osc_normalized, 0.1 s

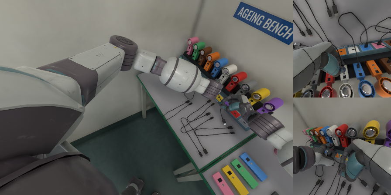R 678 -113 122, 18 68 -71, 97 -25 0, 0, tips 24 43 133, 30 59 133, 9 56 79. L 801 -44 132, 98 -16 -7, 9 15 98, 0, tips 21 -47 153, 25 -69 155, 9 -56 78. Base. Camera 108 39 743, 48 31 -82, 54 -84 0

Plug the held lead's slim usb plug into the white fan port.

[0.000, 0.000, 0.000, 0.000, 0.000, 0.000, 1.00, 0.000, 0.000, 0.000, 0.000, 0.000, 0.000, 0.000, 0.000, 0.000, 0.000, 0.000, 0.000, 0.000, 0.000, 0.000, 1.00, 0.000, 0.000, 0.000, 0.000, 0.000, 0.000, 0.000, 0.000, 0.000, 0.000, 0.000, 0.000]
